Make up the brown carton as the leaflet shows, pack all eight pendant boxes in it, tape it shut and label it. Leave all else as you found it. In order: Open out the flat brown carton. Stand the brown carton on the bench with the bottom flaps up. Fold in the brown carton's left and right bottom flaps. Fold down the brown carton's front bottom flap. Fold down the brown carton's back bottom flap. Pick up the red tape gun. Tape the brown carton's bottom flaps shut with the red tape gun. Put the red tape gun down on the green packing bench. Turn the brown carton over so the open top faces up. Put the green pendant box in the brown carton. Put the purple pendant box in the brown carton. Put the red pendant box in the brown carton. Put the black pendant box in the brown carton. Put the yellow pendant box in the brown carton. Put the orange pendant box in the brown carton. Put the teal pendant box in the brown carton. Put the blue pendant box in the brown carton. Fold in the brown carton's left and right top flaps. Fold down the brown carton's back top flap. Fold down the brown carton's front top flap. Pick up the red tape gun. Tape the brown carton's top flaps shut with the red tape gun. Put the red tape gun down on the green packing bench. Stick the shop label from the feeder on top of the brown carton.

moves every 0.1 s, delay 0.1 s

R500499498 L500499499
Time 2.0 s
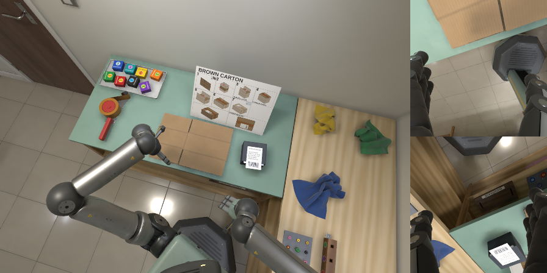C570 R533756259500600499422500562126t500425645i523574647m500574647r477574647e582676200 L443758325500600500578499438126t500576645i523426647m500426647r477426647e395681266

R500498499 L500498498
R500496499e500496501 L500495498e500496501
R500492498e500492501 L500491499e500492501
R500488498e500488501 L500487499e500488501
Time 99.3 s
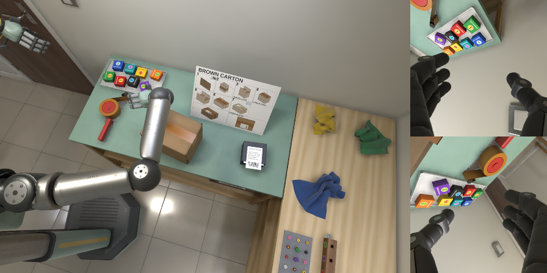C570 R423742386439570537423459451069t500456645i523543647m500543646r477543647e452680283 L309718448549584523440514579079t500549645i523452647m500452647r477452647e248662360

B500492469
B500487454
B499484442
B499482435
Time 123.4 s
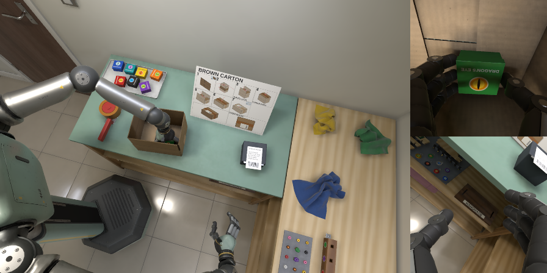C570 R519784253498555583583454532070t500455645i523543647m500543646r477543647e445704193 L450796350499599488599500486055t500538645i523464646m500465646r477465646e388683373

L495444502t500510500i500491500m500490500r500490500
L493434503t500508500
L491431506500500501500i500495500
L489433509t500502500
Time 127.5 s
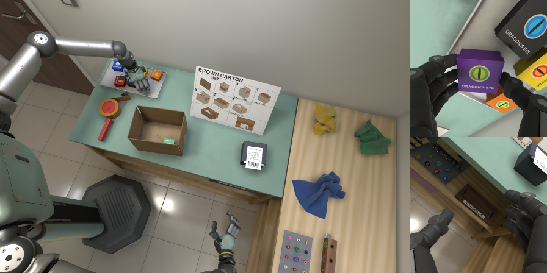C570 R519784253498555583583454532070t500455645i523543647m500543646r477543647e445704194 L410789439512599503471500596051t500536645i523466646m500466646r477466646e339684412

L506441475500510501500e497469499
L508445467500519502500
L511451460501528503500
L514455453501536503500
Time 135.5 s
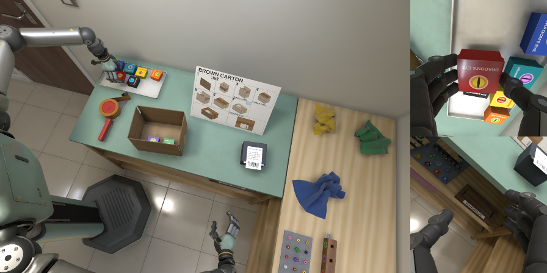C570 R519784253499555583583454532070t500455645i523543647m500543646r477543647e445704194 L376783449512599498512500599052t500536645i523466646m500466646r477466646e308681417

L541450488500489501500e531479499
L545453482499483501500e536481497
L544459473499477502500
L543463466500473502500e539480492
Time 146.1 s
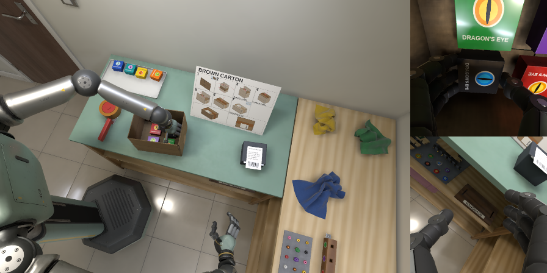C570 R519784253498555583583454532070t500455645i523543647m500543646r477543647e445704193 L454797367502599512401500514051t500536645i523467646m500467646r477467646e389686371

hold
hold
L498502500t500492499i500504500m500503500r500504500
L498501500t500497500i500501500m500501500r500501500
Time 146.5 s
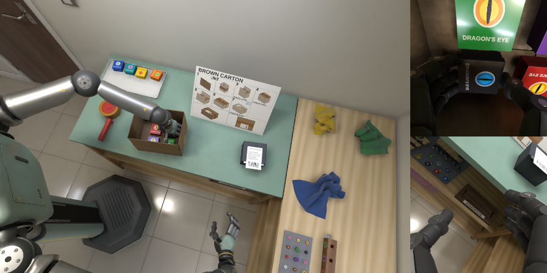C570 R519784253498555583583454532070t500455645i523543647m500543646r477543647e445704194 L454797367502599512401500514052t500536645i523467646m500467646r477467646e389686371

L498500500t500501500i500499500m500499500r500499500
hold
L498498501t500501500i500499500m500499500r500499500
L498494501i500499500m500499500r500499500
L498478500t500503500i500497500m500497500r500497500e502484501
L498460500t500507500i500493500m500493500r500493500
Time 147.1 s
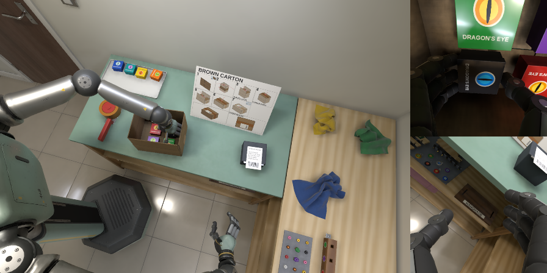C570 R519784253498555583583454532070t500455645i523543647m500543646r477543647e445704194 L454796367502599512401500514055t500539645i523465646m500465646r477465646e389686371

L496445500t500510500i500490500m500490500r500490500
L493439500t500507500
L489437499e490459506
L487438497i500497500r500497500
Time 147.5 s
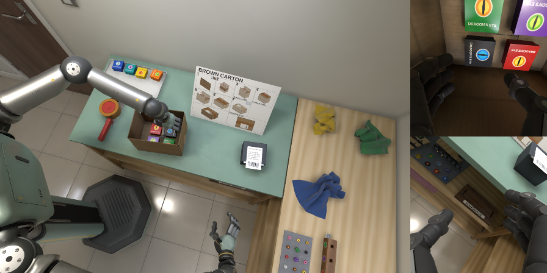C570 R519784252498555583583454532070t500455645i523543647m500543646r477543647e445704193 L453775367502599512401501514071t500546645i523457646m500457646r477457646e386671376

L485440500
L483449509500502501500m500499500e483467507
L478467529499511501500e477474516
L473489549498521502500e470487527
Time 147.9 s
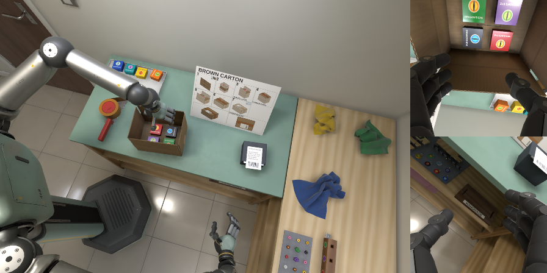C570 R519784252498555583583454532070t500455645i523543647m500543646r477543647e445704193 L447749367502599512401500515074t500547645i523454646m500455646r477454646e378653380

L472503559498527502500e468496530
L472508559498531501500e469502529
L473512556498533501500e468513531
L473513556499534500500e469520530
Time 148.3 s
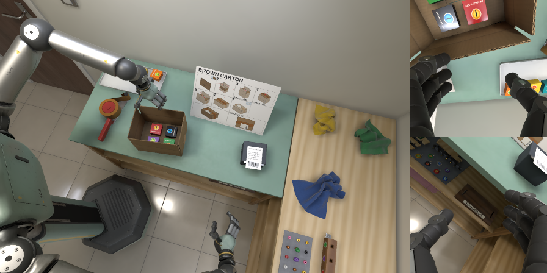C570 R519784253498555583583454532070t500455645i523543647m500543646r477543647e445704194 L436748391504600508414499551075t500547645i523454646m500454646r477454646e363650393

L473516557500535499500e470521526
L473518556500534499500e473523522
L473519554500533499500e478525518
L474521553500532499500e482526514
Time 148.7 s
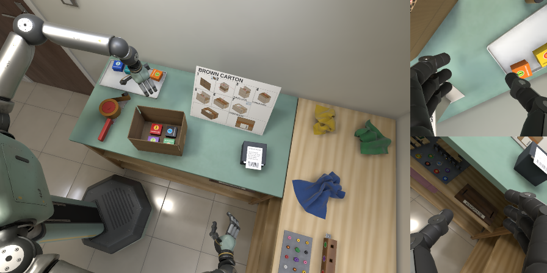C570 R519784253498555583583454532070t500455645i523543647m500543646r477543647e445704194 L424755415508600504451501587075t500547645i523454646m500454646r477454646e348658406

L475523553501530499500e488525510
L475526552501529498500e493524507
L476528549501526498500e499525504
L476532548501522498500e506530501
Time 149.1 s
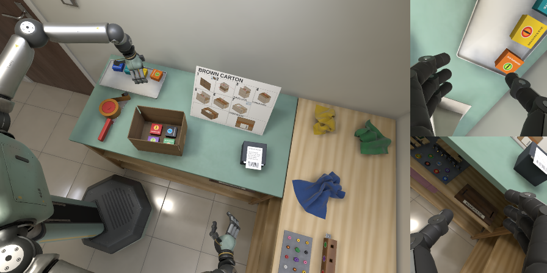C570 R519784253499555583583454532070t500455645i523543647m500543646r477543647e445704194 L413766439510600499495501600075t500547645i523454646m500454646r477454646e341669411

L478538545501516498500e514533498
L481542538501510499500e522539491
L486541527501505500500e525539488
L492534514e522532488
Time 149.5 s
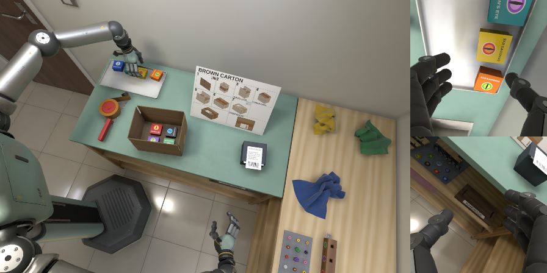C570 R519784253499555583583454532070t500455645i523543647m500543646r477543647e445704194 L404783459511599497520501598075t500547645i523454646m500454646r477454646e345683410

L497518505501501499500
hold
L498499499
hold
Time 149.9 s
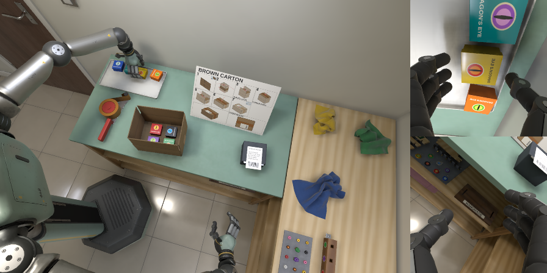C570 R519784253498555583583454532070t500455645i523543647m500543646r477543647e445704193 L402792463512599497523500597075t500547645i523454646m500454646r477454646e350691408

hold
hold
L500507500t500496500i500504500m500504500r500504500
L500514502500501500500t500493500i500507500m500507500r500507500
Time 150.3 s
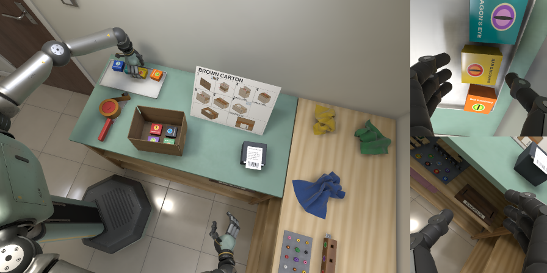C570 R519784253498555583583454532070t500455645i523543647m500543646r477543647e445704194 L402792463512599497523500597075t500547645i523454646m500454646r477454646e350691408

L500513501500502500500t500490500i500510500m500511500r500510500
L500507500t500488500i500511500m500512500r500511500
L499502499t500498500i500501500m500501500r500501500
L497500498t500495499i500503500m500502500r500503500
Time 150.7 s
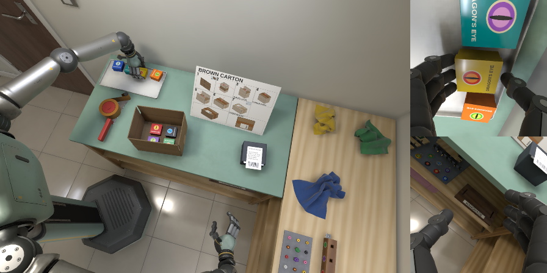C570 R519784253498555583583454532070t500455645i523543647m500543646r477543647e445704194 L403797464512599497524500597057t500539645i523463646m500464646r477463646e355698404

Lt500492499i500504500m500504500r500504500
Lt500490499i500506500m500506500r500506500
L498499499500501500500t500490498i500506499m500506499
Lt500490498i500506499m500506499r500506499
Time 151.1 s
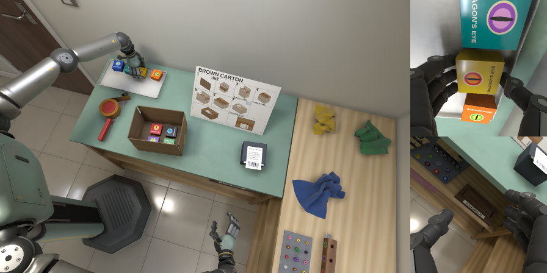C570 R519784253499555583583454532070t500455645i523543647m500543646r477543647e445704194 L403798464512599497524500597052t500536645i523465647m500465647r477465647e355698404

L499495498i500506499m500507499
L499488497
L499472495
L501455491500499500500
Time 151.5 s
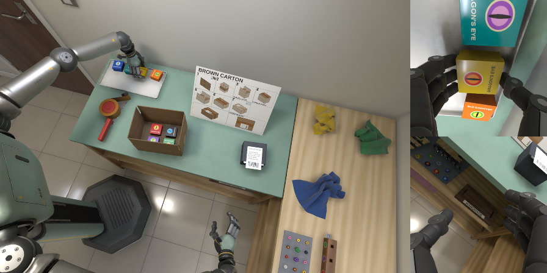C570 R519784253498555583583454532070t500455645i523543647m500543646r477543647e445704194 L403796464511599497525500597051t500535645i523466646m500466646r477466646e354696405

L504444482500496500500
L507441471500492501500
L510445462499485502500
L514451454499478502500
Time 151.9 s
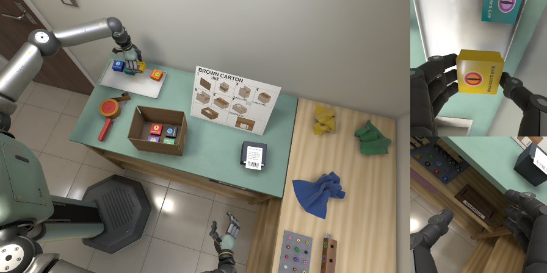C570 R519784253498555583583454532070t500455645i523543647m500543646r477543647e445704194 L405774457511599498519500598051t500536645i523466646m500466646r477466646e342678412

L517459450499473502500e496478499
L519462446499469502500e506471494
L519468442499466502500e513472491
L519472440499464502500e519472487
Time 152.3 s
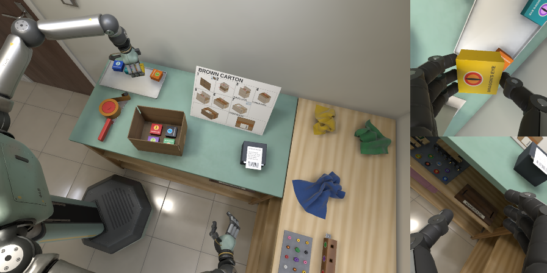C570 R519784253498555583583454532070t500455645i523543647m500543646r477543647e445704194 L413755436509600502479500598051t500536645i523466646m500466646r477466646e337667412

L520477439500463501500e526471483
L521480438500462500500e530474480
L521484437500461500500e534478477
L520489437501462500500e538481472
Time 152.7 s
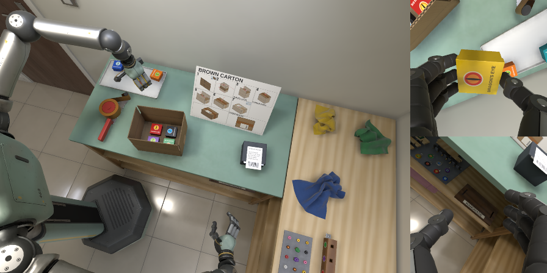C570 R519784253498555583583454532070t500455645i523543647m500543646r477543647e445704194 L422744409506600507431499572051t500536645i523466646m500466646r477466646e346654406

L521494436501465499500e540485469
L520500438501469499500e539489467
L519510441501476499500e540498467
L516523447500485499500e537512473
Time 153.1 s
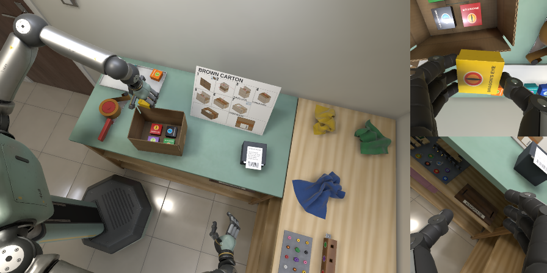C570 R519784253498555583583454532070t500455645i523543647m500543646r477543647e445704194 L432741382502599511404499528051t500536645i523466646m500466646r477466646e362647393

L506543471499493499500e526525488
L496558496e514535503
L490564509e508544510
L489565510500500499500e506545509
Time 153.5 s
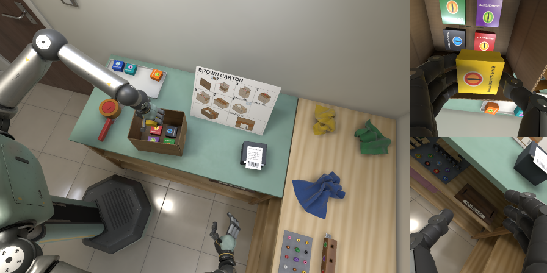C570 R519784252498555583583454532070t500455645i523543647m500543646r477543647e445704194 L436755367501599512401499514051t500536645i523466646m500466646r477466646e373656387

L493553505e507535502
L495541501e507526498
L497527500e505519498
L498517500e504512497
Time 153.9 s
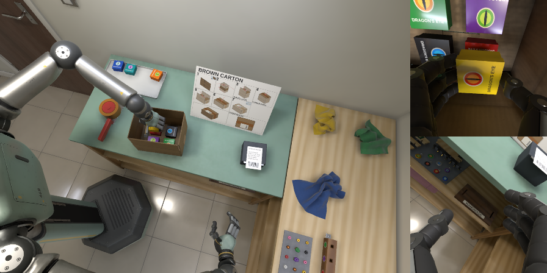C570 R519784253498555583583454532070t500455645i523543647m500543646r477543647e445704194 L433784370501599512401499514051t500536645i523466646m500466646r477466646e376671389

L498511501
L498507502
L499503501
hold
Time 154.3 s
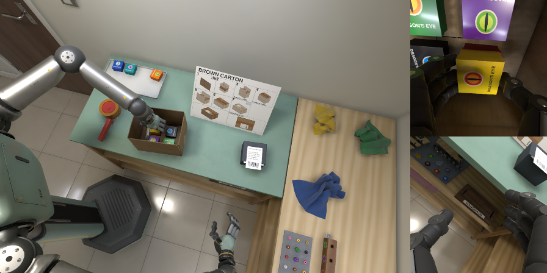C570 R519784253498555583583454532070t500455645i523543647m500543646r477543647e445704193 L433790370501599512401500514051t500536645i523466646m500466646r477466646e377675388

hold
L499500500t500492499i500504500m500504500r500504500
L499499500t500497500i500501500m500501500r500501500
L498498500t500501500i500499500m500499500r500499500
L498497500
L499497500t500501500i500499500m500499500r500499500
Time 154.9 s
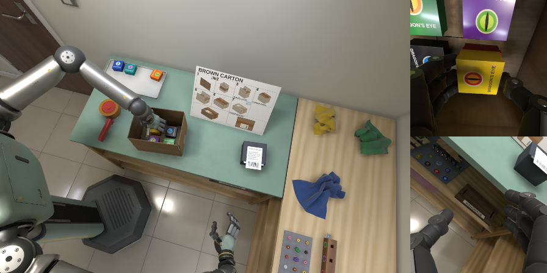C570 R519784253498555583583454532070t500455645i523543647m500543646r477543647e445704194 L433789370501599512401500514053t500537645i523465647m500465647r477465647e377675388

L499493500t500501500i500499500m500499500r500499500
L499477500t500503500i500497500m500497500r500497500
L500459500t500507500i500494500m500494500r500494500
L502444498t500510500i500491500m500491500r500491500e495466498
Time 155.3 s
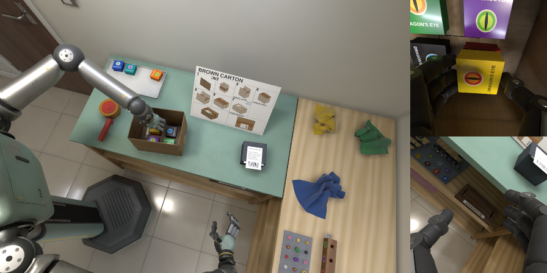C570 R519784253498555583583454532070t500455645i523543647m500543646r477543647e445704193 L433785370501599512401500514056t500538645i523463647m500464647r477464647e376672389

L505438494t500508500m500492500r500492500
L508434492i500495500
L507439496
L501458521501501500500e490478500
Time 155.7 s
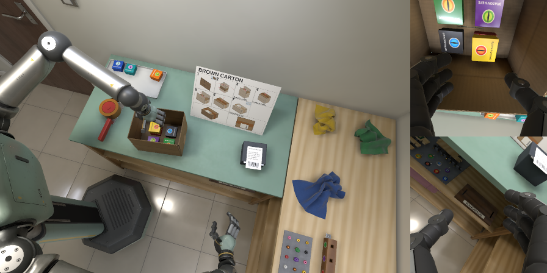C570 R519784252498555583583454532070t500455645i523543647m500543646r477543647e445704194 L436758368502599512401500514073t500547645i523455647m500455647r477455647e373657388

L494481549501503500500e482489512
L490499564502505499500e480499518
L490509567503506499500e482506518
L491514564504506499500e485510516
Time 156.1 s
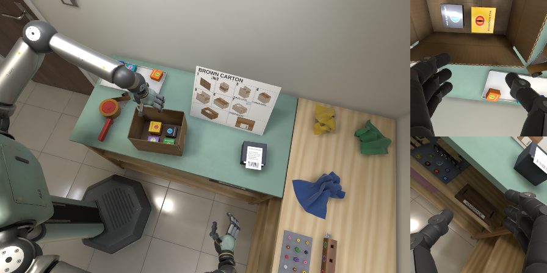C570 R519784252498555583583454532070t500455645i523543647m500543646r477543647e445704194 L435748385503599514402500519075t500547645i523454647m500454647r477455647e365651392

L491518562504506498500e487511514
L491521562504506498500e488521516
L490522562504506499500e489527516
L490526562504506499500e491530514
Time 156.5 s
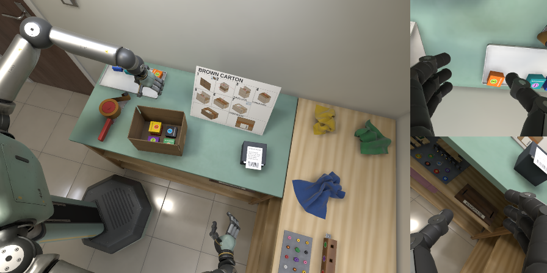C570 R519784252498555583583454532070t500455645i523543647m500543646r477543647e445704194 L432755413506598519404501528075t500547645i523454647m500454647r477455647e358656400

L491529560504506498500e495532511
L490533558504505499500e500535507
L492535553503505499500
L493541549502504499500
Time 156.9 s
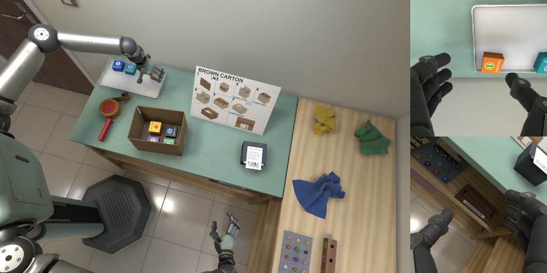C570 R519784253498555583583454532070t500455645i523543647m500543646r477543647e445704194 L428768440509597523407500536075t500547645i523454647m500454647r477455647e354670405

L494546543502502499500e517546490
L496543528
L496537515
L499520504
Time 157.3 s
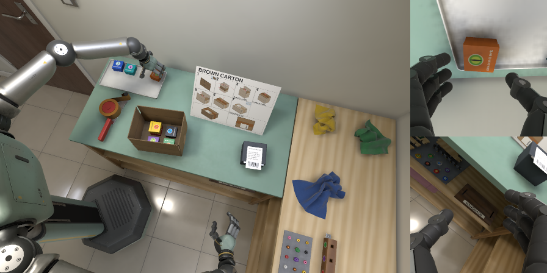C570 R519784253499556583583454532070t500455645i523543647m500543646r477543647e445704194 L425788459510596525408499539075t500547645i523454647m500454647r477455647e360687403

L499507499
hold
hold
hold
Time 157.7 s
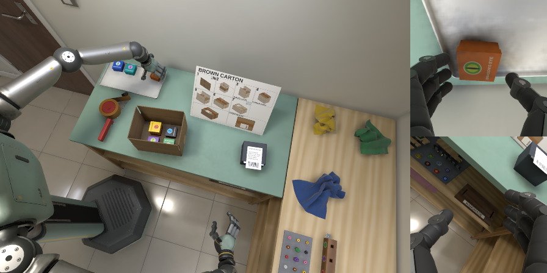C570 R519784253498555583583454532070t500455645i523543647m500543646r477543647e445704193 L425793460510596525408500540075t500547645i523454647m500454647r477455647e362692401

hold
L498507499t500496500i500503500m500504500r500504500
L498514499t500493500i500507500m500507500r500507500
L498513499t500489500i500510500m500510500r500510500
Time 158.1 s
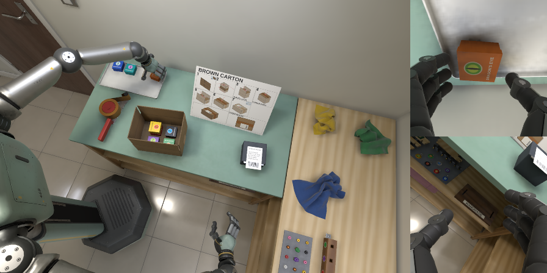C570 R519784253498555583583454532070t500455645i523543647m500543646r477543647e445704194 L425794460511596525408500539074t500547645i523455647m500455647r477455647e362693400

L498506499t500488500i500512500m500511500r500511500
L498502499t500498500i500501500m500501500r500501500
L498500499t500495500i500503500m500503500r500503500
Lt500492498i500504499m500504499r500504499
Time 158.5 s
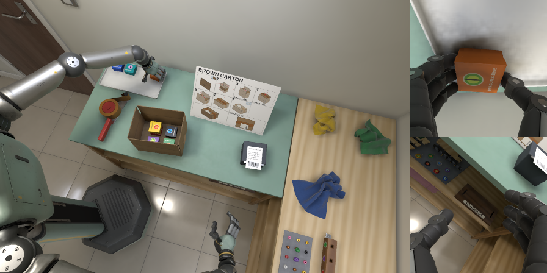C570 R519784253498555583583454532070t500455645i523543647m500543646r477543647e445704194 L425798460510596525408500539055t500537645i523465647m500465647r477465647e364697398

Lt500489498i500506499m500506499r500506499
Li500506499m500506499r500506499
Lt500490499r500506500
L498495498m500506500
L498488498
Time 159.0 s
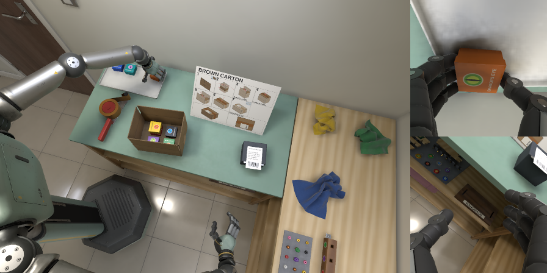C570 R519784253498555583583454532070t500455645i523543647m500543646r477543647e445704194 L425798460510596525408500540052t500536645i523465646m500466646r477466647e364697398

L498471496r500506499
L499456493
L501446484
L504442474500499500500
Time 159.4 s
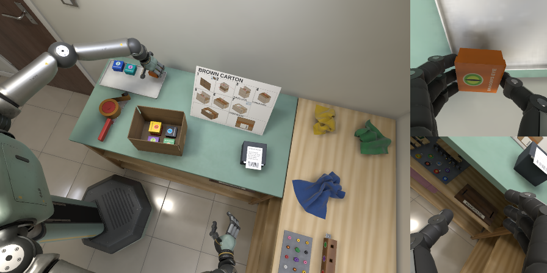C570 R519784253498555583583454532070t500455645i523543647m500543646r477543647e445704194 L426784458511596525408500539052t500536645i523466646m500466647r477466647e359687403

L507445464500497500500
L509451458499496501500
L511456451499496501500e506473493
L511462448500495500500e509475491
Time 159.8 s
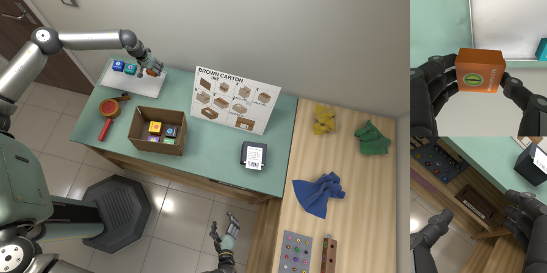C570 R519784253498555583583454532070t500455645i523543647m500543646r477543647e445704194 L430761442510596526406500535052t500536645i523466646m500466647r477466647e353672406

L512468445500495500500e516475486
L513471442499494501500e521470479
L512476441499494501500e525470474
L513480440500494500500e526474472
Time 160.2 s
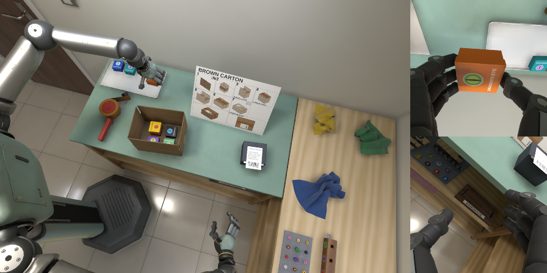C570 R519784253498555583583454532070t500455645i523543647m500543646r477543647e445704194 L436748417508596526404500528051t500536645i523466646m500466647r477466647e358660401

L513485439500494500500e528478468
L513488438499494500500e530484466
L513494439499494500500e530488464
L513501438499495500500e531495463
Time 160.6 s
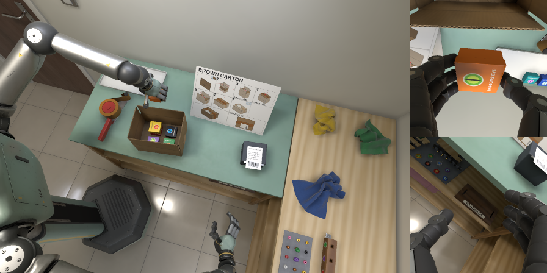C570 R519784252498555583583454532070t500455645i523543647m500543646r477543647e445704194 L442742390505596527402500519051t500536645i523466646m500466647r477466647e369649388

L511515443500496500500e531509467
L511529453e530521472
L512545477e525531482
L512557498499500500500e521540489
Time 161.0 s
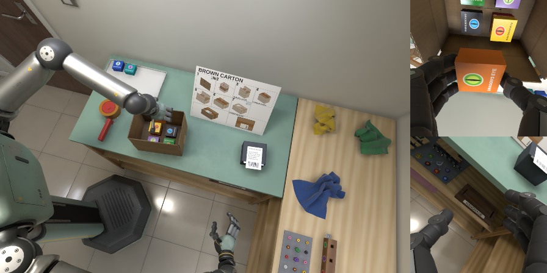C570 R519784252498555583583454532070t500455645i523543647m500543646r477543647e445704194 L448751367504596528401500514051t500536645i523466646m500466647r477466647e381651374

L511563508e517547493
L509562508
L505553505
L502542502
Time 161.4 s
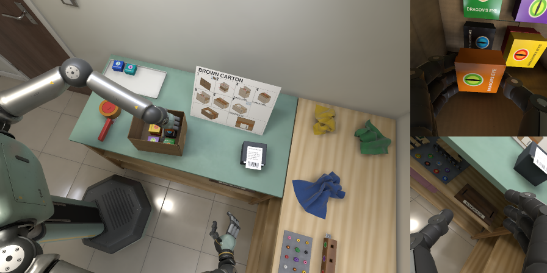C570 R519784253498555583583454532070t500455645i523543647m500543646r477543647e445704193 L453778369503596527401499514051t500536645i523466646m500466647r477466647e389669370

L499528500
L498517501
L498511501
L498507501
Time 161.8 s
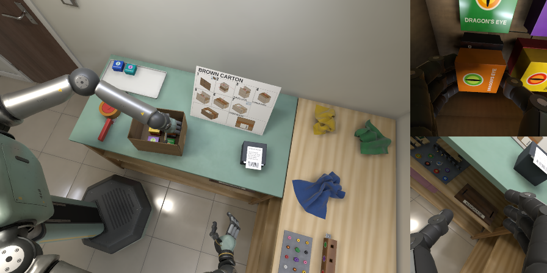C570 R519784252498555583583454532070t500455645i523543647m500543646r477543647e445704193 L454789369503596527401499514051t500536645i523466646m500466647r477466647e391680368

L499503501
hold
hold
hold
L498501500t500495499i500502500m500503500r500503500
